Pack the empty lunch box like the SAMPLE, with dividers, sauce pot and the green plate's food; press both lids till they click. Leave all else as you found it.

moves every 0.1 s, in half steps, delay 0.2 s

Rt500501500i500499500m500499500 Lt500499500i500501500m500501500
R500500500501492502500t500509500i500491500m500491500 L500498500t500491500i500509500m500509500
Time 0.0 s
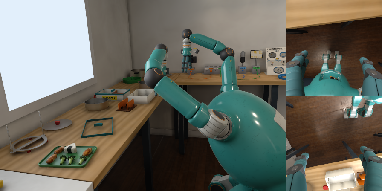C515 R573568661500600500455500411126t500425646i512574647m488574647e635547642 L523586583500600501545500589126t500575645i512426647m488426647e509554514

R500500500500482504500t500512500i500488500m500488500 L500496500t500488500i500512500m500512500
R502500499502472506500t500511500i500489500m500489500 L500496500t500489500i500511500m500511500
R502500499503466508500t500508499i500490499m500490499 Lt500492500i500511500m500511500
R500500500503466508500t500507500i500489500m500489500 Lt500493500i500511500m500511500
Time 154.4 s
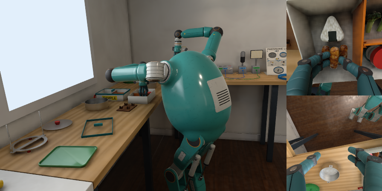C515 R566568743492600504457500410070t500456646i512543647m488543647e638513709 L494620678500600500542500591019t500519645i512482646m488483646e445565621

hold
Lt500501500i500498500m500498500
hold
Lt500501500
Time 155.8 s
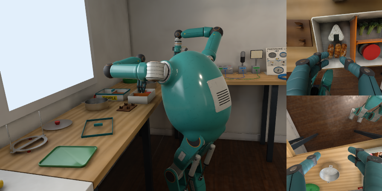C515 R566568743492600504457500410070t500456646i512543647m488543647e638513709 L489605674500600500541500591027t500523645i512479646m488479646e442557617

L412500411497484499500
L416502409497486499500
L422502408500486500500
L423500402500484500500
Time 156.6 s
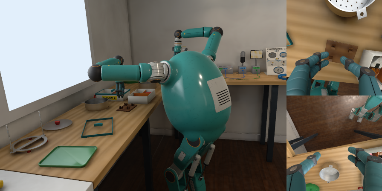C515 R565568743492600504457500410070t500456646i512543647m488543647e638513709 L453603636500600500520500598028t500523645i512478646m488478646e432551564

L447508389497484499500
L454508387497484499500
L458510387500484500500
L463510383500484500500
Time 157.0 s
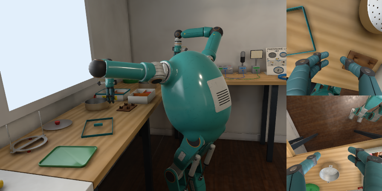C515 R565568743492600504457500410070t500456646i512543647m488543647e638513709 L440605612501600500507500600028t500523645i512478646m488478646e442540538

L468512380500486500500e585434443
L474512379500486500500e582444454
L479512383498488501500e574456467
L483512392498488501500
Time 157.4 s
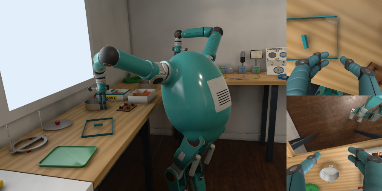C515 R566568743492600504457500410070t500456646i512543647m488543647e638512709 L432607586501600500496500600028t500523645i512478646m488478646e460525522

L489508419
L493506448500496500500
L497504476
L498500494
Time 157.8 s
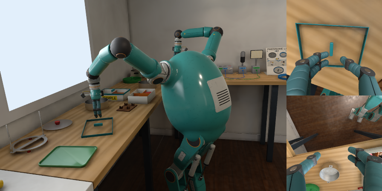C515 R566568743492600504457500410070t500456646i512543647m488543647e638512709 L428609564500600500488500599028t500523645i512478646m488478646e474517516

hold
L500500500
L498502501
L497514507498502501500
L493526512
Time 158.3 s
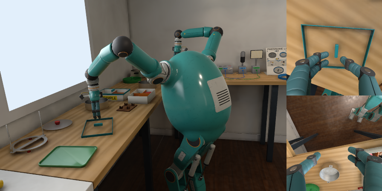C515 R566568743492600504457500410070t500456646i512543647m488543647e638512709 L428610561501600500487500599028t500523645i512478646m488478646e476516516

L495530510
L498530504501502502500
L500530500
L500530500
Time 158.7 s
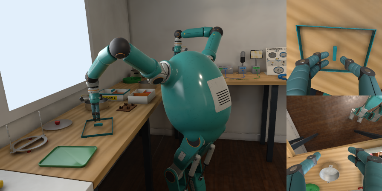C515 R565569743492600504457500410070t500456646i512543647m488543647e638512709 L427615562500600499488501599028t500523645i512478646m488478646e472518517

L500528500
L500524500
L500512500
hold
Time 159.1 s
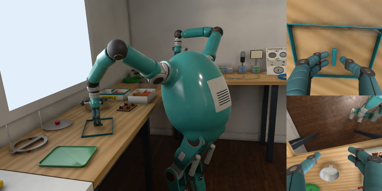C515 R566568743492600504457500410070t500456646i512543647m488543647e638512709 L427621562500600500489500599028t500523645i512478646m488478646e469519518

L500500500
Lt500496500i500505500m500505500
hold
hold
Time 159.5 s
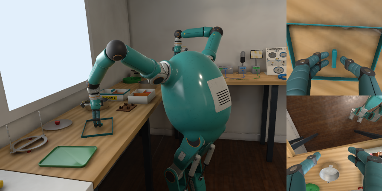C515 R566568743492600504457500410070t500456646i512543647m488543647e638512709 L427623563500600500489500599028t500523645i512478646m488478646e468520518

Lt500496500i500505500m500505500
Lt500496500i500505500m500505500
Lt500496500i500505500
Lt500496500i500505500m500505500
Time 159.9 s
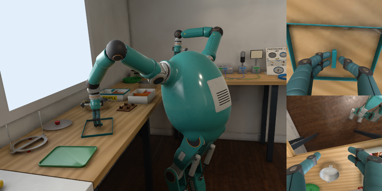C515 R566568743492600504457500410070t500456646i512543647m488543647e638512709 L426623563500600500489500599017t500519645i512484647m488484646e468520518

Lt500496500i500505500m500505500
Lt500496500i500505500m500505500
Lt500499500i500501500m500501500
Lt500494497i500505497m500505497
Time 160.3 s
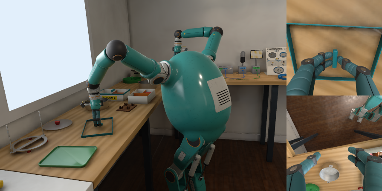C515 R566568743492600504457500410070t500456646i512543647m488543647e638512709 L427622562500600500489500599009t500515646i512489647m488489647e468520518

Lt500488494i500509495m500509495
Lt500484492i500512494m500512494
Lt500485493i500511495m500511495
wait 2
L500480500
L500458504
